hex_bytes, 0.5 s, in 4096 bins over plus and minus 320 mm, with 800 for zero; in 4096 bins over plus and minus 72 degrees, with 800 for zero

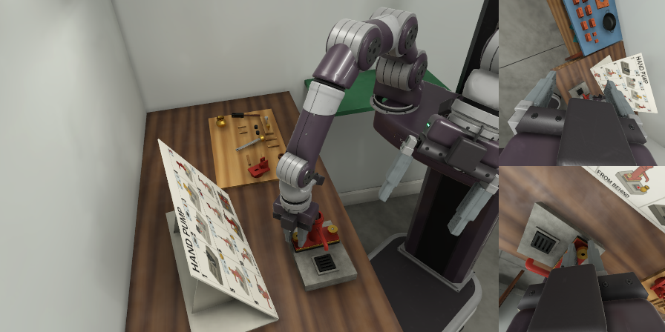R 53 747 581, 0 100 0, -86 0 51, 23. L 209 413 363, -43 86 -28, -86 -30 41, 94. Base. Camera 815, -5 66 75, 100 8 0

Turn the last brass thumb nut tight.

7E682F801800805E9FFF6800800800800800800000800800800
